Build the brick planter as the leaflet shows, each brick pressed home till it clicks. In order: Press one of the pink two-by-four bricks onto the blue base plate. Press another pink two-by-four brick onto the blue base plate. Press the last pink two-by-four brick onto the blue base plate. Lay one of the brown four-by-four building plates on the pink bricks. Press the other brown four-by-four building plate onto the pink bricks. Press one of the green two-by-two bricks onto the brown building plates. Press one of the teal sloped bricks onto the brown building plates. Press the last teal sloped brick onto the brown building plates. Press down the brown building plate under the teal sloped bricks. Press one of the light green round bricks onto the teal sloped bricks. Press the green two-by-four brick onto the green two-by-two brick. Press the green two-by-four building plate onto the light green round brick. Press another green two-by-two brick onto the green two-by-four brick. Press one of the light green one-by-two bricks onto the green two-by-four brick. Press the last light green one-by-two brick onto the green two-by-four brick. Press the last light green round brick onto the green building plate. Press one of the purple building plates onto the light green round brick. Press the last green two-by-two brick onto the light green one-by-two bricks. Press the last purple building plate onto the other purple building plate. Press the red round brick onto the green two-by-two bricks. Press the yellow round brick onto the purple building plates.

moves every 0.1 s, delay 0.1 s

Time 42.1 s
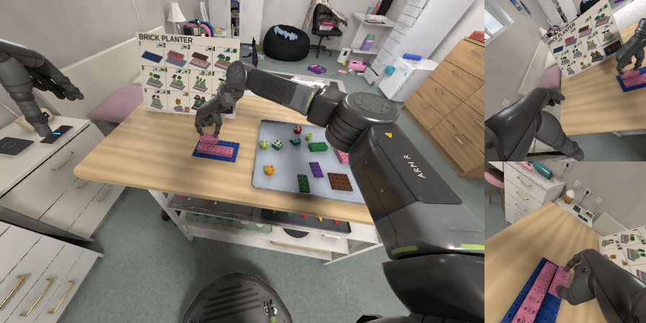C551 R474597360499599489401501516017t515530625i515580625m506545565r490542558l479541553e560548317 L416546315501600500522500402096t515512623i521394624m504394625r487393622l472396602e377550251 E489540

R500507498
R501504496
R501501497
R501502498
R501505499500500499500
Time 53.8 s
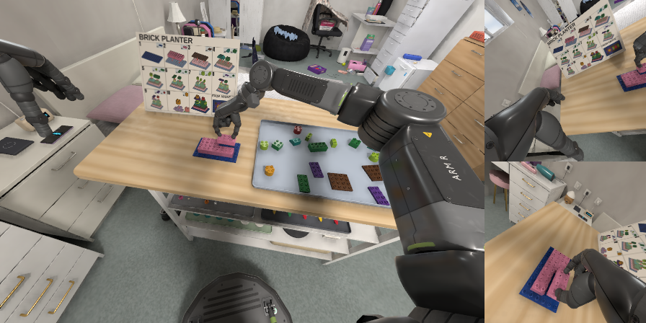C551 R489595358498599490401500515020t515524625i514574625m507544565r490542558l478541553e575545314 L416546315501600500522500402096t515512623i521394624m504394625r487393622l472396602e377549251 E489540

R501509499
R501510499
R500508499
R499505498
R498502497
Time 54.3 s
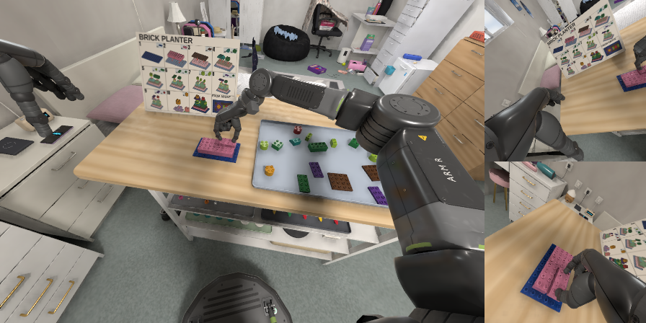C551 R489599358498599490401500515020t515524625i514574625m507544565r490542558l478541553e576547315 L416546315501600500522500402096t515512623i521394624m504394625r487393622l472396602e377549251 E489540

R499502497
R500504498
R500507499
R500510499500499498500
R500515499499499497500t501511498i502490499
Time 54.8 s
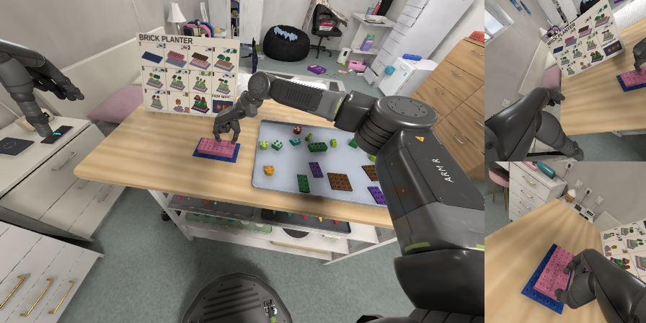C550 R488601358498599490401500515020t515524625i514573625m507544565r490542558l478541553e575548315 L416546315501600500522500402096t515512623i521394624m504394625r487393622l472396602e377550251 E489540

R501517499t501512498i502489499r499500499l500500499
R502517499t501514497i502489498m500500499r499501498
Rt501516497i502488498
Rt501517496i502486497m500501498
R502514498t501518496l500501499
R502513498t501517496l500500499
R503506498500500500500t500512498i501491499m500499502r500499501l501499501
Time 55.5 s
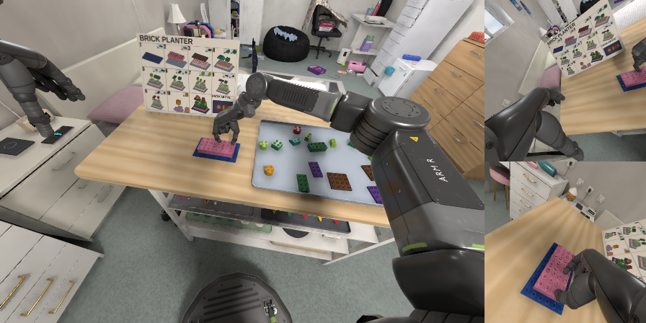C550 R488602358500599490401501515021t515523625i515572625m507545563r489543556l478542551e573549316 L415547315501600500522500402096t515512623i521394624m504394625r487393622l472396602e377550252 E489540

R503499498500500502500t500502499i501499500m500498507r501498505l501498505
R503496498t499494499i500504500m500500508r500499506e505497499
R502495498t499493500i500505500m500500506r500499504l500499504
R501490498t499492500i500505500m500500506r500500502
R503486497t500496500r500500502l500500502
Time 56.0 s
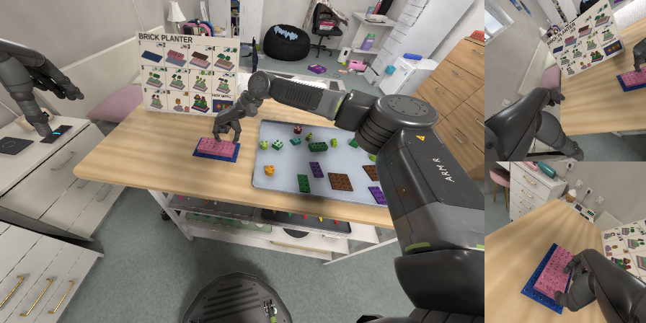C551 R488601357498599490401500515027t515518624i515576625m507544571r490541562l478540556e575548314 L416546315501600500522500402096t515512623i521394624m504394625r487393622l472396602e377549251 E489540

R514483494t500499500i500501500r500500502
R528485489i500499500r500500502
R543488484500499500500i500499500r500500502l501500502
R552490480e548497480
R556493478r500499501e549497476
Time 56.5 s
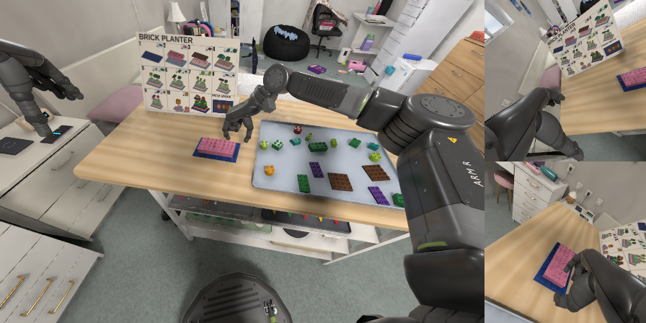C551 R500594353498600490401500514030t515516624i515577625m507544575r490541565l479540559e585545312 L416546315501600500522500402096t515512623i521394624m504394625r487393622l472396602e377549251 E489540

R557495478499498500500r500499501e547499473
R556497478e542502472
R557497478e542504468
R557498478499499500500e539504466
R557499478500498500500
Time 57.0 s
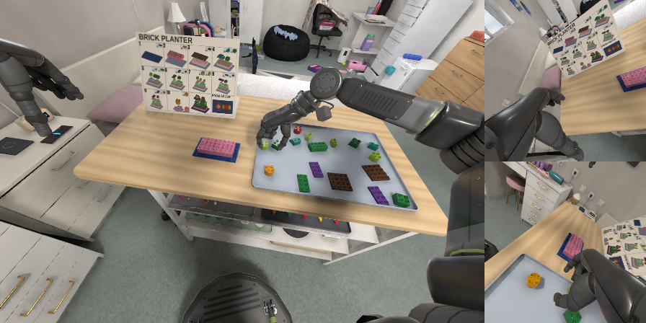C551 R528592343498599490401499512030t515516624i515577625m507544575r490540566l479540559e609545298 L416546315501600500522500402096t515512623i521394624m504394625r487393622l472396602e377549251 E489540

R556500478
R556501477499498499500
R556501478
R555502478
R556504478500498500500
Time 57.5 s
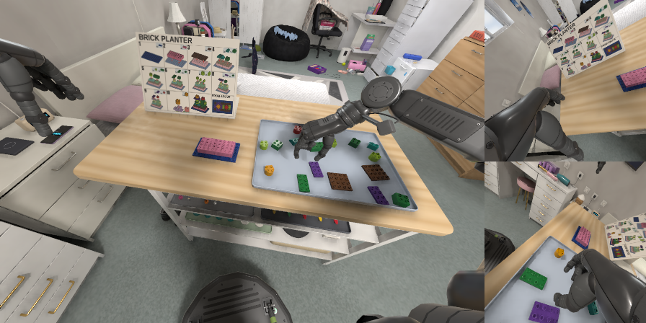C551 R556593333499599490400500510030t515516624i515577625m507544575r490540566l479540559e626548279 L416546315501600500522500402096t515512623i521394624m504394625r487393622l472396602e377549251 E489540

R554505478
R548505481
R540507484499499499500
R528508489
R517508492
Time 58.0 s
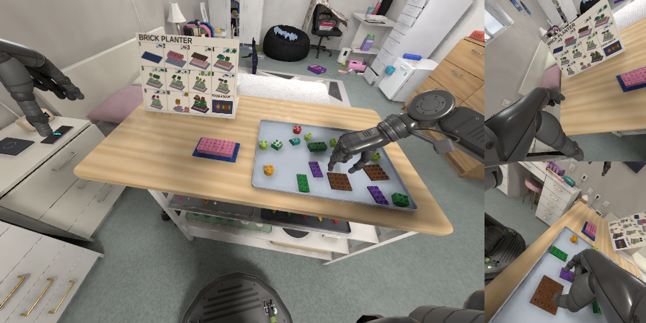C550 R580596325499599490400500508030t515516624i515577625m507544575r490540566l479540559e634551262 L415546315501600500522500402096t515512623i521394624m504394625r487393622l472396602e377550251 E489540

R508505496
hold
R500499499
hold
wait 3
R498498499
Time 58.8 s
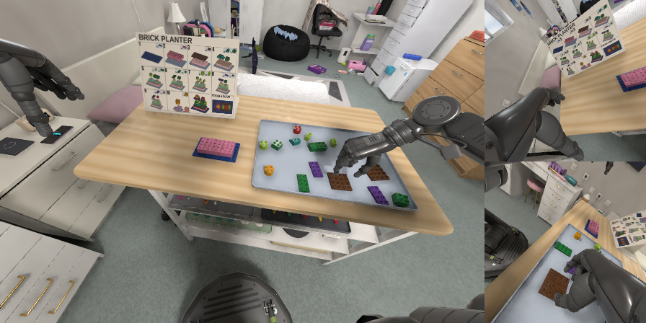C550 R583598323499599489400500507030t515516624i515577625m507544575r490540566l479540559e635551259 L416546315501600500522500402096t515512623i521394624m504394625r487393622l472396602e377550251 E489540

hold
hold
R499499499
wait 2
R499504499
R499510499500499500500
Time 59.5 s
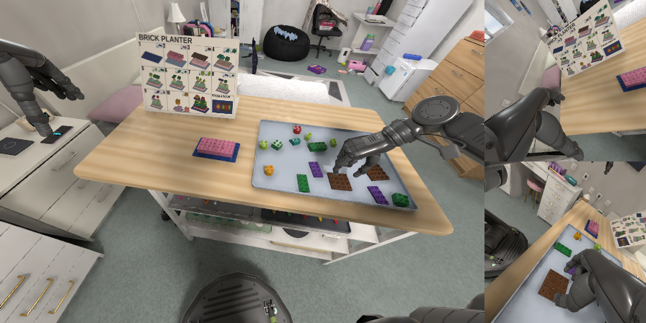C550 R583598323499599489400500507030t515516624i515577625m507544575r490540566l479540559e635551259 L415546315501600500522500402096t515512623i521394624m504394625r487393622l472396602e377550251 E489540

R499515499
R499514499
R500511498
R500507499
R500503499
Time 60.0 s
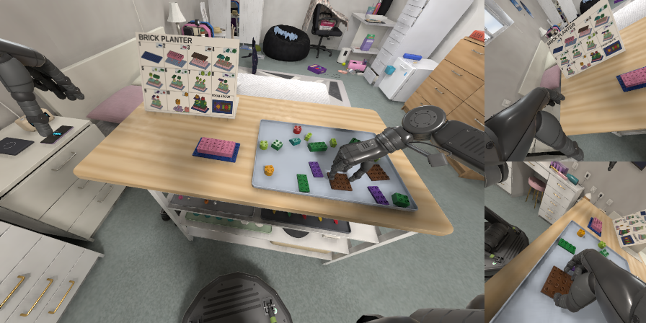C550 R583605323499599489400500507030t515516624i515577625m507544575r490540566l479540559e635552259 L415546315501600500522500402096t515512623i521394624m504394625r487393622l472396602e377550251 E489540

hold
hold
Rt500505500i500495500
hold
Ri500495500
Rt500505500i500495500
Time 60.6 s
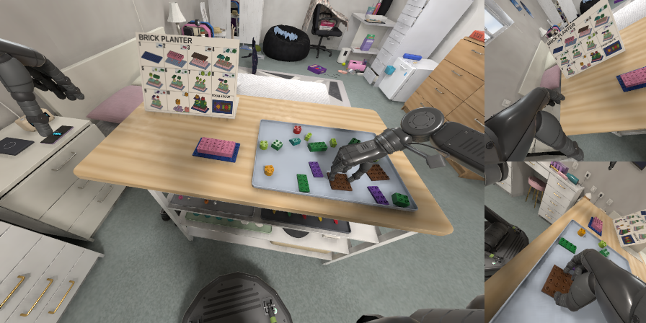C550 R583605323499599489400500507025t515519624i515574625m507544575r490540566l479540559e635552259 L415546315501600500522500402096t515512623i521394624m504394625r487393622l472396602e377550251 E489540

Ri500495500
Rt500505500i500494500
Rt500505500i500494500
Rt500506500i500498500
Rt500506499
Rt501504499i501494499
Rt501509498i502488498m500500498r500500499l500500499
Rt501513497i502483496m500500497r500500497l500500497
Rt501515497i502483496
Rm500500497r500500497
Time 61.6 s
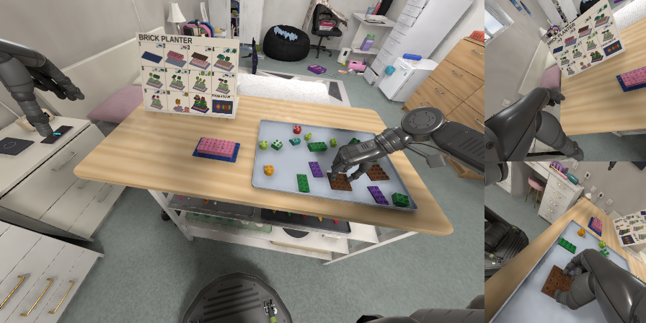C550 R583605324499599489400500507021t515522625i515571626m507544573r490540565l479540558e635552259 L415546315501600500522500402096t515512623i521394624m504394625r487393622l472396602e377550251 E489540

Rm500500497r500500497l501501498
Rm500500497l501501498
Rm500500497r500500497l501501498
Rm500500497r500500497l500500498
R500499499
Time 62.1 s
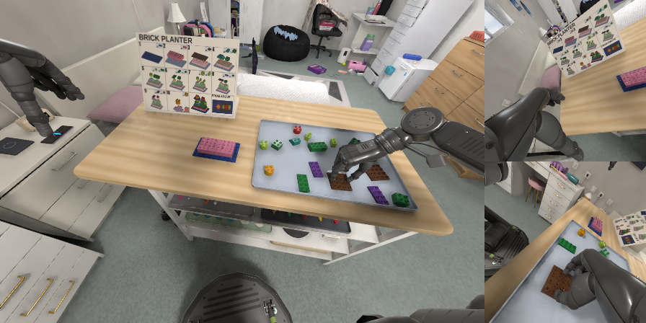C550 R583605324499599489400500507021t515522625i515571626m507544568r490540560l479541555e635552259 L415546315501600500522500402096t515512623i521394624m504394625r487393622l472396602e377550251 E489540

R500498499m500500497r500501497l500500498
R500495499
R499492499t500511498i501488497m500500497l500501498
R497486499501503500500t500508498i501491498m500501498r500502499
R494482501500507500500m500501500r499502500l500501500
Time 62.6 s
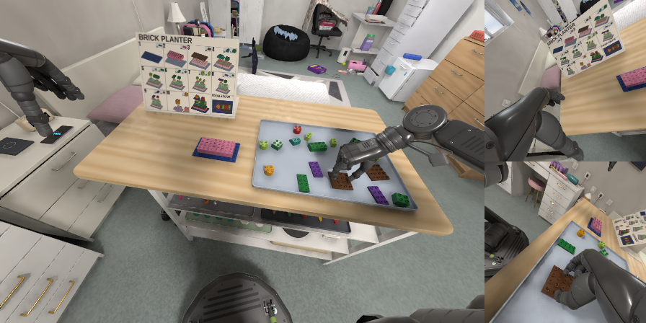C550 R583603323499599489400500507021t515521625i515571626m507544564r490541557l478541552e635551259 L415546315500600500522500402096t515512623i521394624m504394625r487393622l472396602e377550251 E489540

R485476504500511500500r500501501l500500501
R474474507500514500500m500500502
R463476510500517500500
R457481513500519500500
R453485514501520500500
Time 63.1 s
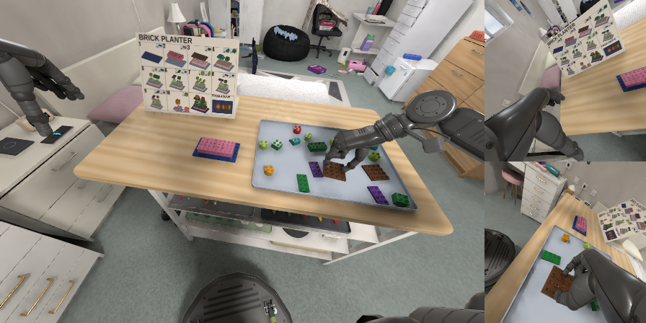C550 R571593327497599489404500529022t515521624i515570626m507545565r490542558l478541553e635551260 L415546315500600500522500402096t515512623i521394624m504394625r487393622l472396602e377550251 E489540

R452488514501520500500i501491498e493493523
R452491513501520500500t500510499i501490498
R451492513500520500500t501512498i502488497m500500499r499500499
R451496513500520501500t501513498i502487497m500500498l500500499
R451496514500520501500t501514497i502486497r500501498
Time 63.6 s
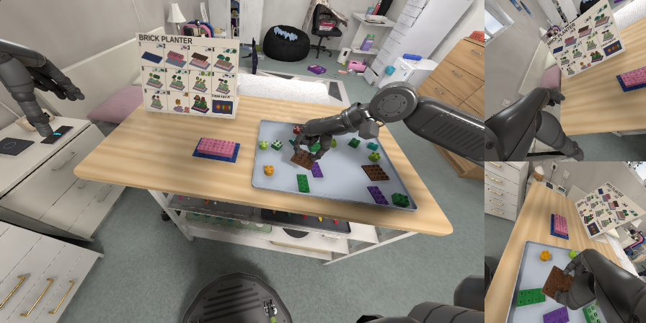C550 R548589334495599491419501559022t515521625i515570626m507545565r490542557l478541553e630548273 L415546315500600500522500402096t515512623i521394624m504394625r487393622l472396602e377550251 E489540

R452498514501520500500t501516496i502485496e476489537
R451498514501520500500r500501499e470487540
R452499514501520500500t501516497m500501499e465486540
R451500514500520501500
R452501514500520501500
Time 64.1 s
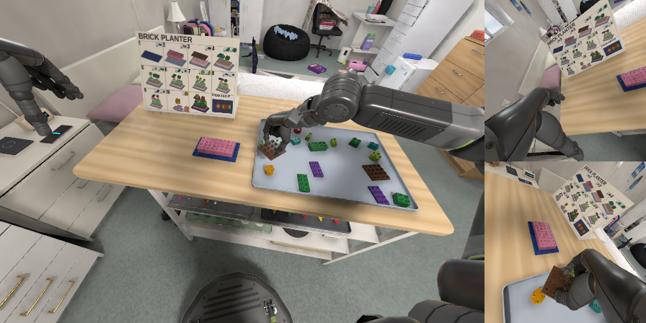C551 R523588341492600494443500582022t515521625i515570626m507545563r490543556l478541552e616542291 L416546315501600500522500402096t515512623i521394624m504394625r487393622l472396602e377549251 E489540

R453503513500520500500
R452502514501521500500t501514497i502487497l501501499
R451503514501520500500t501515497i502485497
R452504514501520500500i502485496e441494527
R452506514500520500500t501514497i502486497e437495523
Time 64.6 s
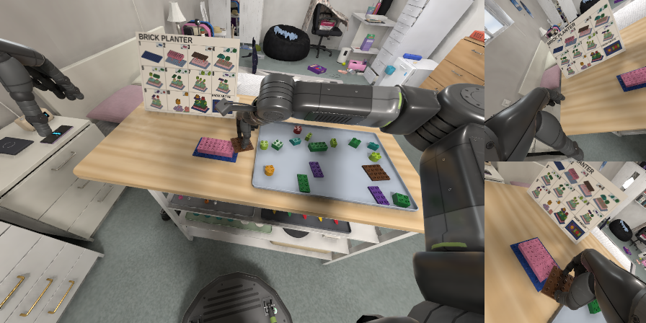C551 R499590348490599497474500597022t515521625i515570626m507545563r490543556l478542551e592539308 L416546315500600500522500402096t515512623i521394624m504394625r487393622l472396602e377549251 E489540

R454506514500520500500t501516497i502485496e436499518
R455508513500519500500e438502513
R460508511501517501500
R466509509501515500500t501514497i502487497
R478509506501511500500t501515497i502485497
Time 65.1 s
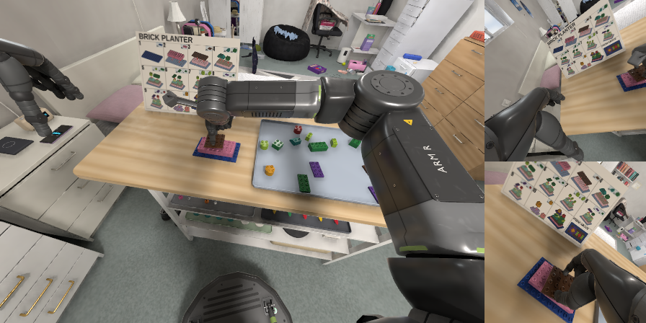C551 R477594354490599500506501600022t515521625i515570626m507545563r490543556l478542551e562538316 L416546315501600500522500402096t515512623i521394624m504394625r487393622l472396602e378549251 E489540

R487507504501507500500t501511498i502489498
R495504502501504501500t500508498i501492498m500499501l500499501
Rm500499502r500499501
Rr500499502l500499502
R501499499m500500502
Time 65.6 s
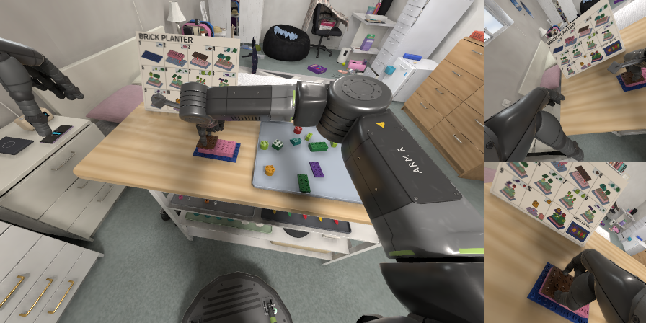C551 R471597355490599502515500599022t515520624i515570626m507545564r490543556l478541551e551541316 L416546315501600500522500402096t515512623i521394624m504394625r487393622l472396602e377549251 E489540

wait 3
R502499499
R503499500
hold
hold
R501499499
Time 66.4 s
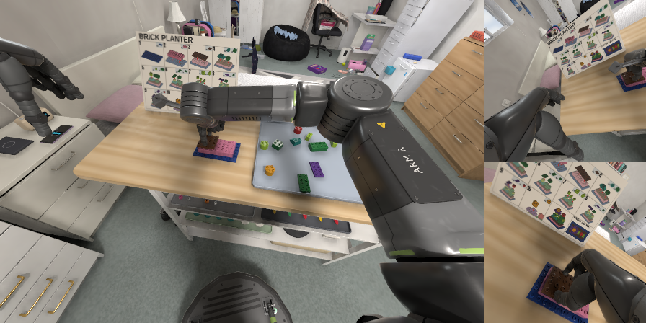C551 R472597356490599502515500599022t515520624i515570626m507545565r490542558l478541553e552541316 L416546315501600500522500402096t515512623i521394624m504394625r487393622l472396602e377549251 E489540

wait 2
R501500501
R500501502
hold
R501501500
R501502499500500500500
R501505499
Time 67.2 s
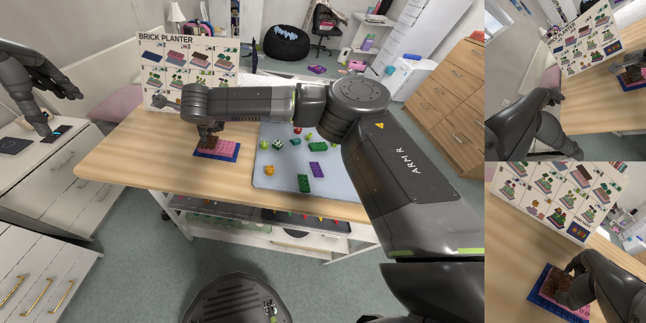C551 R472598356490599502515500599022t515520624i515570626m507545565r490542558l478541553e551542316 L416546315501600500522500402096t515512623i521394624m504394625r487393622l472396602e378549251 E489540

R501508499
R501511499501500500500t501509499r500500501
R501515498504500499500t501511498i502490498r499500500l501500500
R501517497505500498500t501512498i502489498m500500499r500500499l501500499
R501517498504500498500t501514498i502488498m500500498r500501498
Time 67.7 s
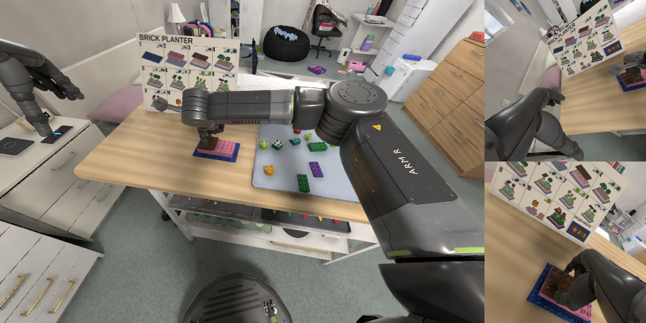C550 R471599357489599505515497599022t514520624i514570625m507545565r490542558l478541553e551543317 L416546315501600500522500402096t515512623i521394624m504394625r487393622l472396602e377550252 E489540

R501517499500500499500t501515498i502486497
R502517501493499500500t501516497i502485496l500501499e499506501
R502517503487499501500e500507501
R502517503485499502500r500500499e500509501
R502516501487499501500
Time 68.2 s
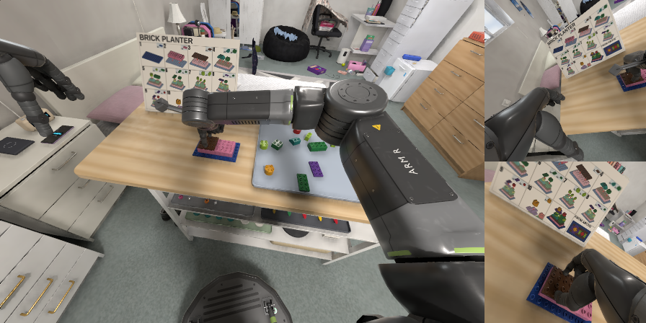C550 R471600358489599501515500599022t515520624i514569625m507545563r490543557l478542551e551543317 L416546315501600500522500402096t515512623i521394624m504394625r487393622l472396602e377550252 E489540

hold
R500515495499499499500
R500515493504500499500
R500515493507500498500
R500515494509500497500
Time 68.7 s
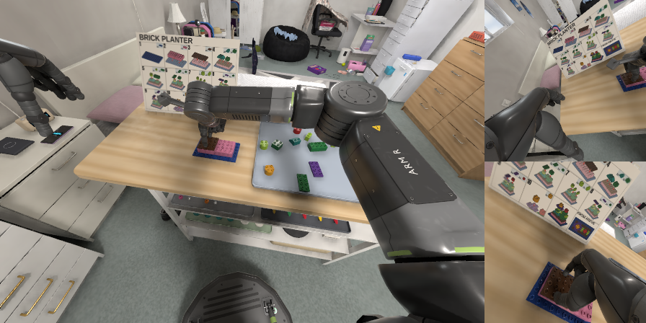C550 R471600358488599497515505599023t515518625i515568624m507545563r490543556l478542551e551543317 L416546315501600500522500402096t515512623i521394624m504394625r487393622l472396602e377550252 E489540

R500515496507500497500
hold
hold
hold
R501507500499500499500t501514498i502486497
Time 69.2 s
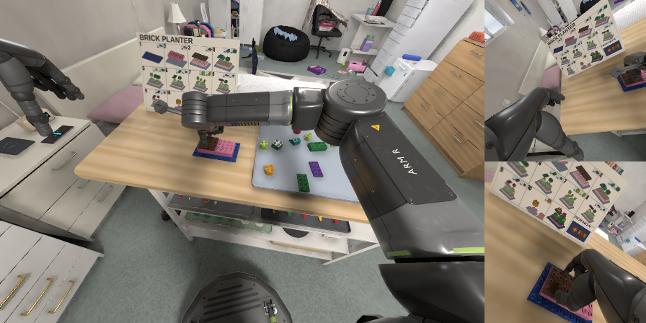C550 R471600357489599505515497599022t514521624i514571625m507545563r490543556l478542551e550543317 L416546315501600500522500402096t515512623i521394624m504394625r487393622l472396602e377550252 E489540

R501500500497500500500t501506500i501494499m500499504r500498503l500500502
R501497500497500500500t501498500i501503500m499499509r500499505l501497505
R501495499t501496500i501507500m499500508r500498506l501496506
R502491498t501495500i501508500m500500507l501498506
R504487498t500496500i500506500m500500502r500500502e503491499
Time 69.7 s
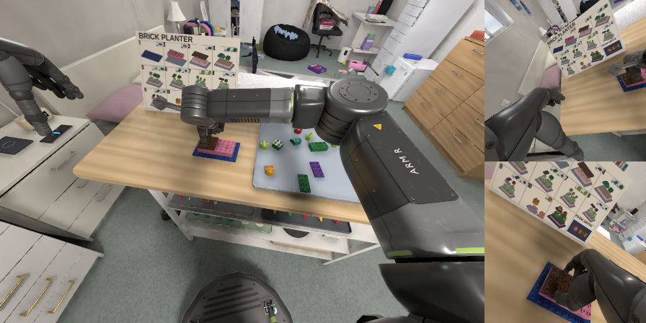C551 R472599356490599501515500599025t515519624i515574625m506544571r490541562l479539556e551542316 L416546315501600500522500402096t515512623i521394624m504394625r487393622l472396602e378549251 E489540

R516485497500499500500i500502500m500500502r500500502l500501503e515489499
R531487494500498500500r500500502e530491499
R546489492500497500500i500499500m500500501r500500502l500500501e547493497
R556492490500497500500r500500502e557494493
R559495489500497500500
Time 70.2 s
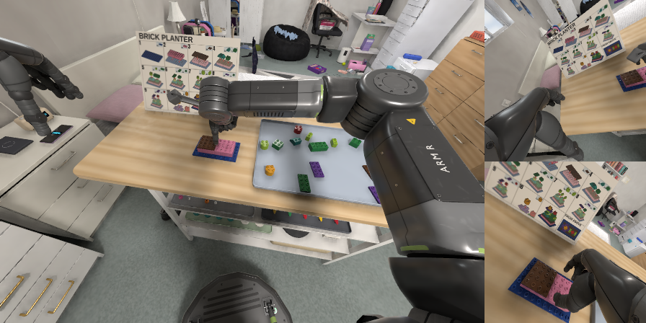C551 R485593354490599502512500599030t515516624i515578625m506544574r490541565l479539560e562538315 L416546314501600500522500402096t515512623i521394624m504394625r487393622l472396602e378549251 E489540

R559496489499497500500
R559498489499497500500
R560497489499497500500e559501475
R560498489500497500500
R560498489500497500500
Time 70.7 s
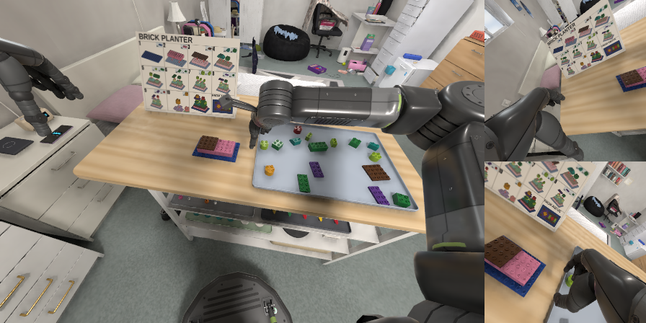C551 R514592350489599501507500600030t515516624i515577625m506544574r490541566l479539560e592538308 L416546315501600500522500402096t515512623i521394624m504394625r487393622l472396602e377549251 E489540

R561500489500497499500
R560500489499497499500
R559500489499497500500
R558500489500497500500e542510451
R558500489500497500500e537510449
